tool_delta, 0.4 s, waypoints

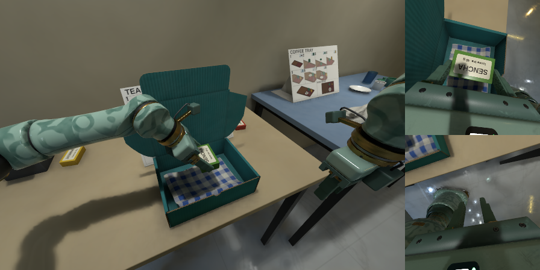R 271 297 191, -2 100 5, 94 0 34, 34. L 0 339 332, 57 79 21, 35 0 -94, 89. Base. Head 0 38. Camera 472, 0 61 79, 100 0 0

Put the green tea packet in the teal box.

R500500500500500500500 L531497572503501497498 B500500500
